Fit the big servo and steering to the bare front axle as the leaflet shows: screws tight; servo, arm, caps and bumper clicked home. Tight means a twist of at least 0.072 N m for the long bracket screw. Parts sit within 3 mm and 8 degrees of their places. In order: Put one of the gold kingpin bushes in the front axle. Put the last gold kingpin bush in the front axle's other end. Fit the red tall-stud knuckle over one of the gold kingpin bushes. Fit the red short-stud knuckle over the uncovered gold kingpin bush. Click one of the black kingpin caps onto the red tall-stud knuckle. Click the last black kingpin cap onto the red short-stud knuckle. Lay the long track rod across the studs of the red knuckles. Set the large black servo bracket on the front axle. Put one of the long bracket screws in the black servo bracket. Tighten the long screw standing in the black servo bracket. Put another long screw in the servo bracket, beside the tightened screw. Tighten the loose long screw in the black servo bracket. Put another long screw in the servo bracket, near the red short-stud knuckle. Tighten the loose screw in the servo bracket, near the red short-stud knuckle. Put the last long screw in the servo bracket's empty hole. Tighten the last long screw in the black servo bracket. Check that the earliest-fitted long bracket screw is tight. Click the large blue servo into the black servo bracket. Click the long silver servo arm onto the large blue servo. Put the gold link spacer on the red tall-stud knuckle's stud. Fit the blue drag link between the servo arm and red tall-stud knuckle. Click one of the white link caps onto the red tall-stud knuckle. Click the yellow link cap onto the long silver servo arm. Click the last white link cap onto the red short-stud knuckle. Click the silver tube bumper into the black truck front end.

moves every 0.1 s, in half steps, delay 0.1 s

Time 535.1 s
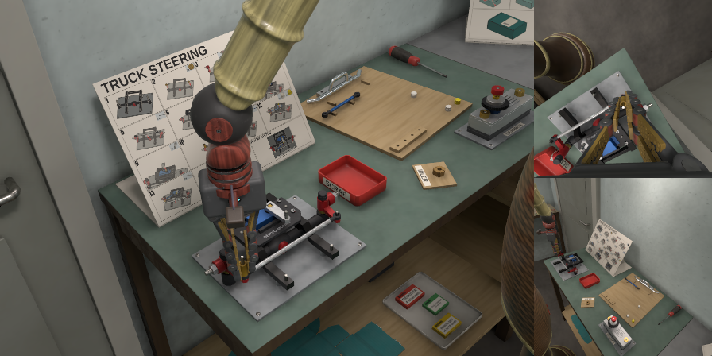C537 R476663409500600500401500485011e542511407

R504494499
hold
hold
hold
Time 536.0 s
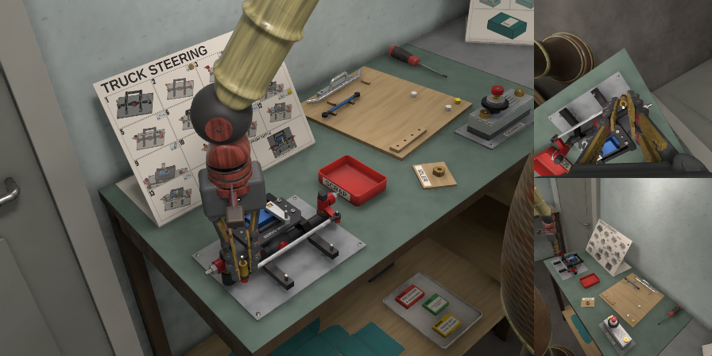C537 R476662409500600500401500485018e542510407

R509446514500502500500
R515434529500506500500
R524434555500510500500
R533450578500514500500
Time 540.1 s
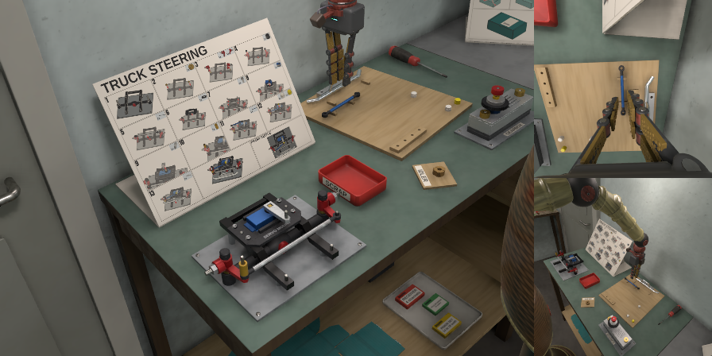C537 R532660556500600500430500571018e576524486

R504538499
R502548499
R503550497
R502538499
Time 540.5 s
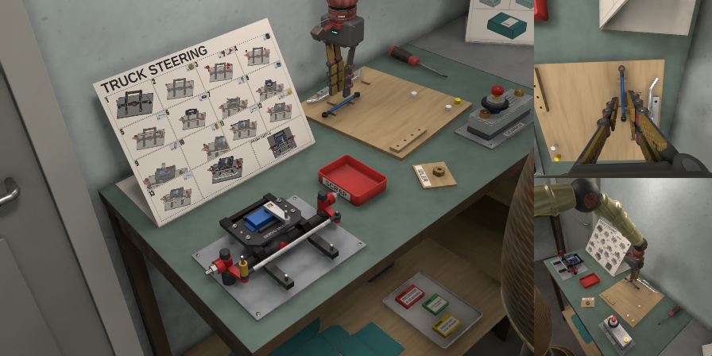C537 R533669556500600500430500571018e575529488

R504526499
R503516497
R503508497
R502504499
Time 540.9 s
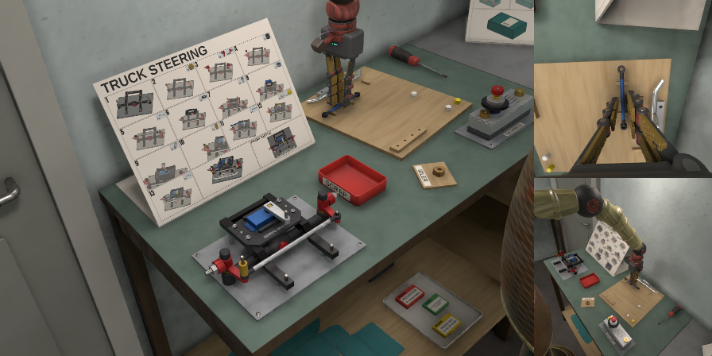C537 R533675556500600500430500571018e574533489

R502502499
hold
R504498499500500500482
hold
hold
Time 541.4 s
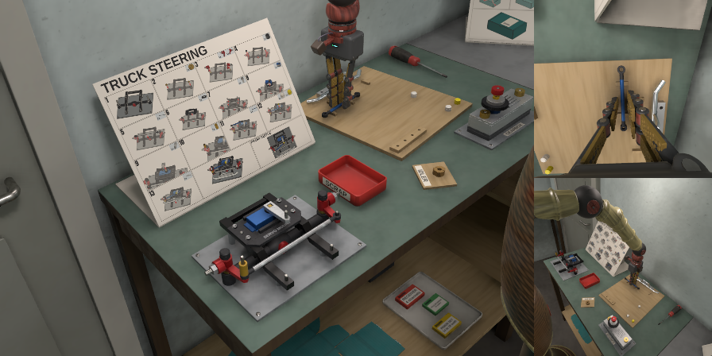C537 R533675556500600500430500571018e574534490

hold
hold
hold
hold
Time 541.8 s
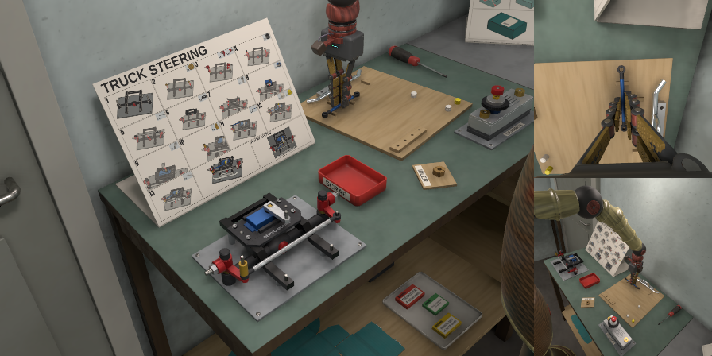C537 R533676556500600500430500571007e574534490

hold
hold
hold
R502484499
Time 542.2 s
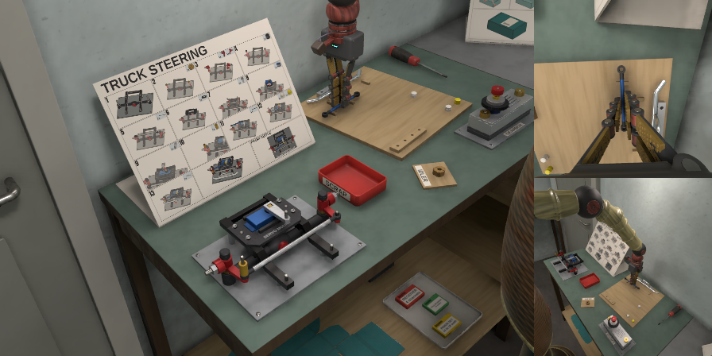C537 R533675556500600500430500571006e574534490

R502468499
R502440499
R503418495
R500402492
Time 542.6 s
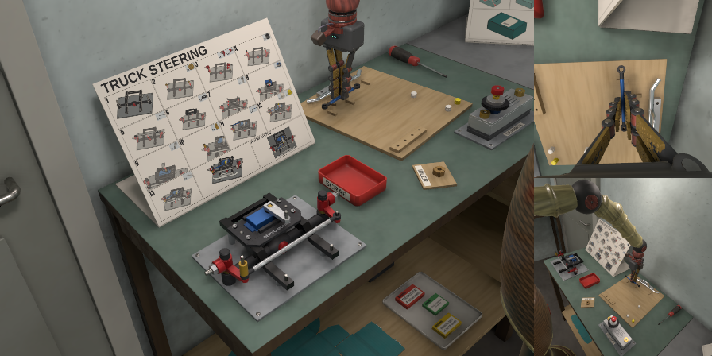C537 R533665556500600500430499571006e576526487

R496402480
R488416456
R480434429497498499500
R473458408499496498500
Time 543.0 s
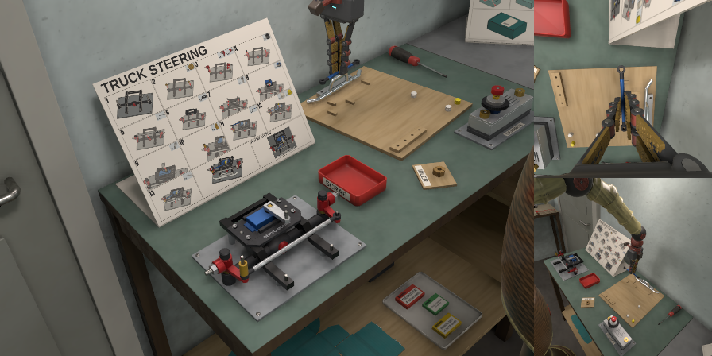C537 R531649549499600500429499571006e577515481

R468476399500496500500
R469492394498496501500
R469494394498496501500
R469496396498496501500
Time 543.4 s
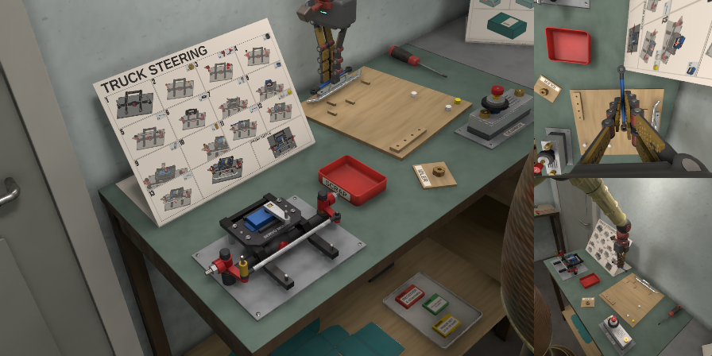C537 R523645528500600501427499569006e574505469

R469496396498496501500
R471498394498496501500
R469496394498496501500
R469496394498496501500
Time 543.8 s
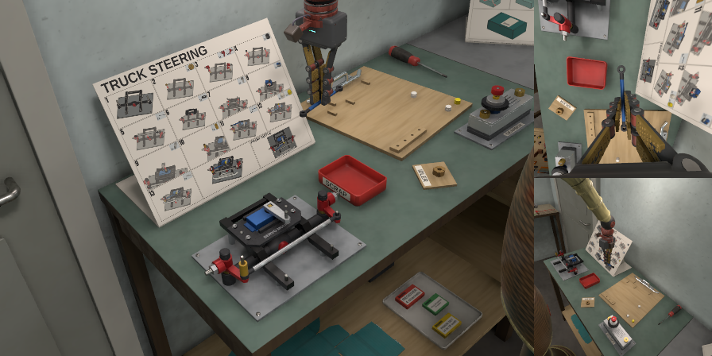C537 R516645506500600501425499567006e570500458

R469496396498496501500
R471498396
R469496396498496501500
R469496394
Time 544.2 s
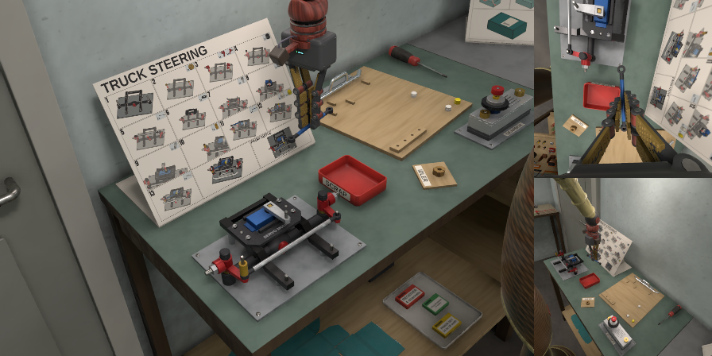C537 R509645484500600501424500565006e567497447

R469496394498496501500
R469498396498496501500
R469496396498496501500
R469496396498496501500
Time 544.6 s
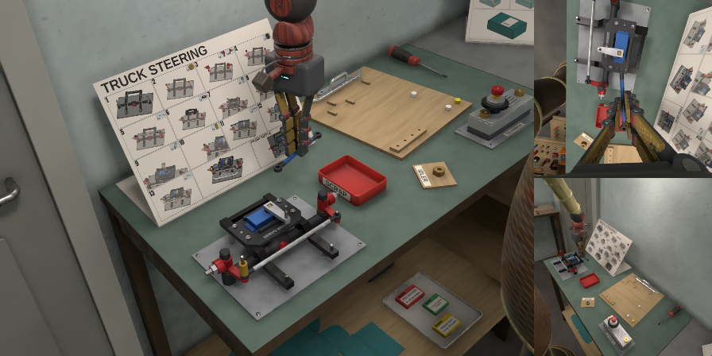C537 R501645462500600501422500562006e563495435

R469496396498496501500
R469496396498496501500
R469496396
R471500400499496503500
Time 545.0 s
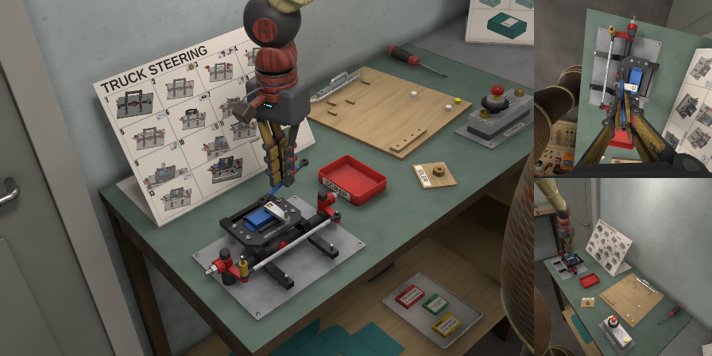C537 R494645439500600500420500560006e559494424

R474504410
R478512429498498501500
R484520450498498501500
R494524475
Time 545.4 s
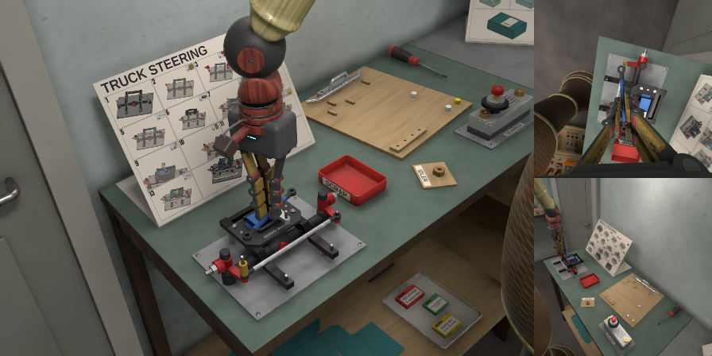C537 R488647422500600500419500559006e555496414

R500520492
R504512499
R504508501
R504502499
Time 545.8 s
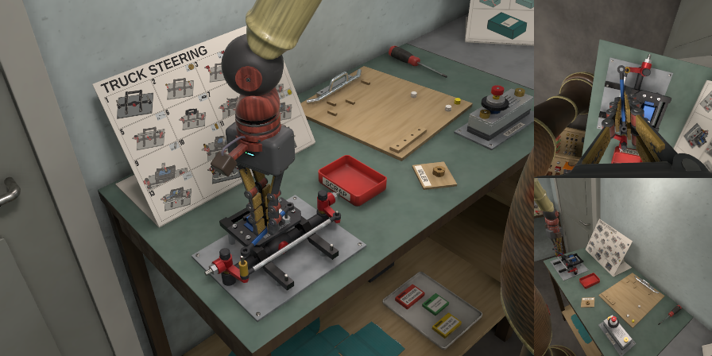C537 R487652420500600500419500558006e552499413

R502500499
hold
hold
hold
R504496499
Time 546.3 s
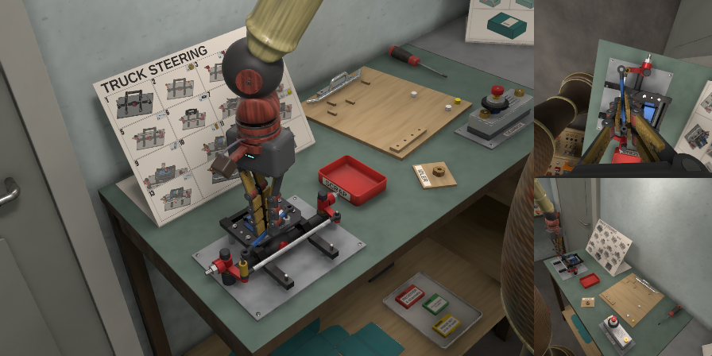C537 R487653420500600500419500558006e552500413

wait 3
R503496501502500499500
R499498504504500499500
R497500505506500498500
R495500506508500498500
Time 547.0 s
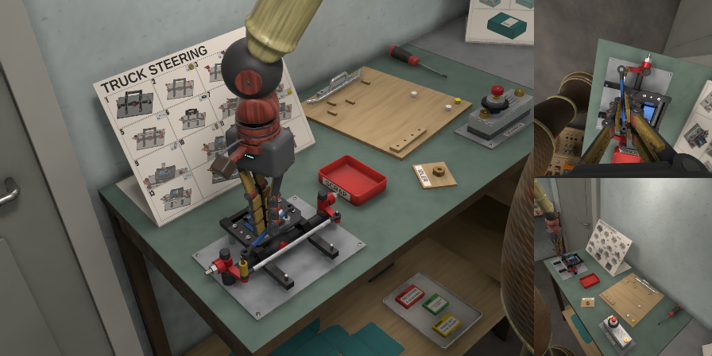C537 R487653420500600501419500558006e551500413

R495500506508500500500
R498500507506500500500
R499502504504500499500
R501504502
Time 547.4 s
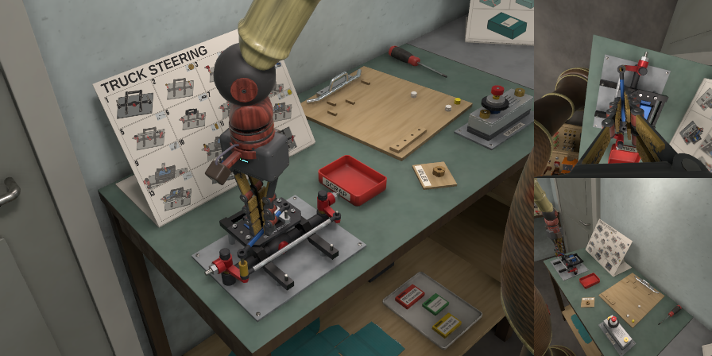C537 R486654422501600506419498558006e550502412

R503506501
R504506501
R504506501
R504506501499498503500
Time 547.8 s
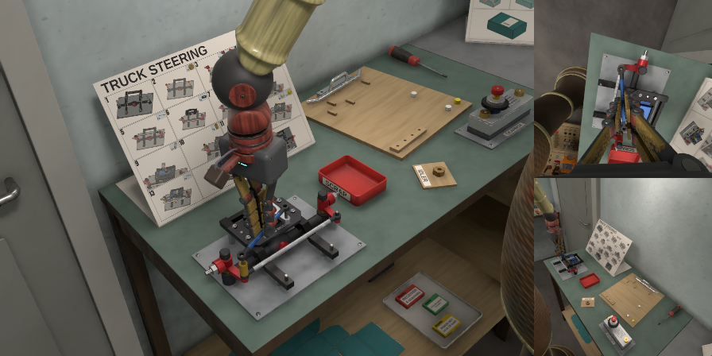C537 R485656422502600507419498558006e549503412

R504506501497500503500
R504506501495500504500
R504506501495500504500
R504508501497500503500
